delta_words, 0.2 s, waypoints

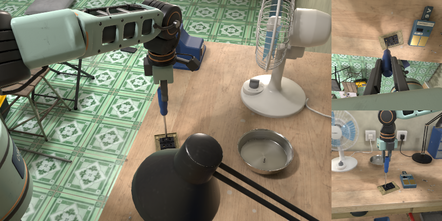R -34 594 668, 0 100 -1, 3 -1 -100, 19. Camera 775, -4 69 72, 100 5 0

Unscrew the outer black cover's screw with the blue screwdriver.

R down 9 away 2 ccw 35 close 19
